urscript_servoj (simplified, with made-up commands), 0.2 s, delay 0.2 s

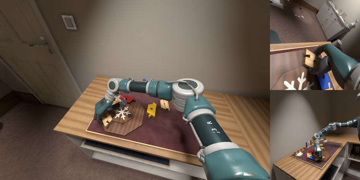R joints 83 3 -102 71 122 -59 -71, 459 192 57, 1 0 -100, -58 81 -1, 48, tips 15 15 125, 24 77 125, 6 77 125, -10 43 56, -22 42 51. Torso joints 642. Base. Camera 136 3 607, 72 4 -70, 5 -100 0
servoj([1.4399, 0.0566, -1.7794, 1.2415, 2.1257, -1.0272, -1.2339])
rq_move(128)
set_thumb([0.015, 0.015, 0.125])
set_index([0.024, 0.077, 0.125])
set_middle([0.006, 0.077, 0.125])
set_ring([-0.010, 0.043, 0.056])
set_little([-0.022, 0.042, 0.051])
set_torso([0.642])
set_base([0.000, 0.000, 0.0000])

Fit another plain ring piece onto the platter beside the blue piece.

servoj([1.4236, 0.0535, -1.7819, 1.2308, 2.1170, -1.0223, -1.2433])
rq_move(167)
set_thumb([0.018, 0.050, 0.115])
set_index([0.022, 0.059, 0.122])
set_middle([0.006, 0.059, 0.120])
set_little([-0.021, 0.042, 0.051])
